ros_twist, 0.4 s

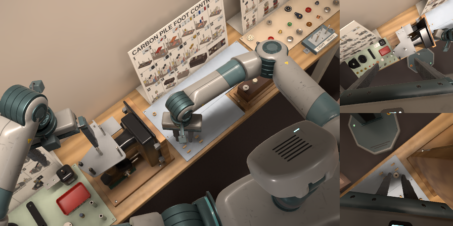R 429 125 38, 0 0 -100, 44 90 0, 36. L 361 451 400, 0 0 -100, 0 -100 0, 128. Base. Camera -54 238 1260, 44 -7 -90, -33 -94 -9

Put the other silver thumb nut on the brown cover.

right_twist: {linear: {x: -0.001, y: -0.001, z: -0.045}, angular: {x: 0.00, y: 0.00, z: 0.00}}
right_gripper: {position: 0.036}
left_twist: {linear: {x: 0.000, y: 0.000, z: 0.000}, angular: {x: 0.00, y: 0.00, z: 0.00}}
left_gripper: {position: 0.128}
cmd_vel: {linear: {x: 0.000, y: 0.000}, angular: {z: 0.000}}
